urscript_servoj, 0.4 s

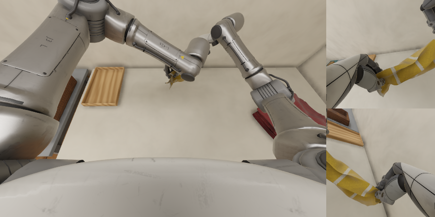R joints 48 37 -28 87 57 -75 -8, 764 -219 272, 4 -4 -100, 72 69 0, 0, tips 16 37 134, 24 50 134, 6 52 135, -11 51 131. L joints 97 18 -99 103 70 -95 149, 596 -61 270, 0 0 -100, -74 -67 -1, 0, tips 19 -49 132, 25 -65 135, 6 -65 135, -11 -61 131. Torso joints 859. Base. Head 0 60. Camera 124 -2 740, 49 0 -87, 0 -100 0
servoj([0.8433, 0.6389, -0.4863, 1.5191, 0.9966, -1.3047, -0.1361]) # right
rq_move(255) # right
set_thumb([0.016, 0.037, 0.134]) # right
set_index([0.024, 0.050, 0.134]) # right
set_middle([0.006, 0.052, 0.135]) # right
set_ring([-0.011, 0.051, 0.131]) # right
servoj([1.6931, 0.3215, -1.7228, 1.8041, 1.2251, -1.6529, 2.5922]) # left
rq_move(255) # left
set_thumb([0.019, -0.049, 0.132]) # left
set_index([0.025, -0.065, 0.135]) # left
set_middle([0.006, -0.065, 0.135]) # left
set_ring([-0.011, -0.061, 0.131]) # left
set_torso([0.859])
set_base([0.000, 0.000, 0.0000])
set_head([0.0010, 1.0522])

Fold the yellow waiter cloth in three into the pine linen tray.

servoj([0.8468, 0.6352, -0.4897, 1.5166, 0.9933, -1.3060, -0.1332]) # right
set_thumb([0.018, 0.056, 0.127]) # right
set_index([0.021, 0.039, 0.130]) # right
set_middle([0.006, 0.046, 0.132]) # right
servoj([1.6914, 0.3269, -1.7238, 1.8074, 1.2226, -1.6500, 2.5912]) # left
set_thumb([0.020, -0.062, 0.126]) # left
set_index([0.023, -0.054, 0.132]) # left
set_middle([0.006, -0.061, 0.133]) # left
set_ring([-0.011, -0.061, 0.132]) # left
set_base([0.001, 0.003, 0.0158])
set_head([-0.0002, 1.0519])
